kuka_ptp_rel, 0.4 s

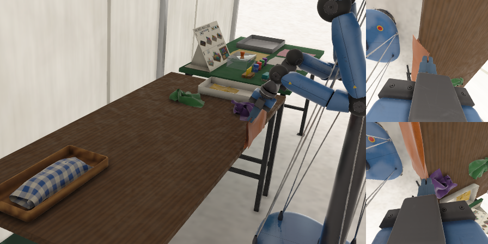R joints -49 -22 133 -17 -97 -44, 298 -64 964, 37 -1 -93, 93 -3 37, 2. L joints -6 -33 137 -1 -83 93, 312 197 949, 37 -2 -93, 93 -4 37, 2. Torso joints 776. Base. Camera -26 1868 1632, 33 -86 -40, -92 -39 7

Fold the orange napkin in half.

R: PTP_REL {A1 -0.63, A2 -0.52, A3 0.24, A4 -0.45, A5 0.30, A6 1.07}
R: GRIP(0.7)
L: PTP_REL {A1 -0.33, A2 -0.66, A3 0.42, A4 -0.06, A5 0.65, A6 0.30}
L: GRIP(0.0)
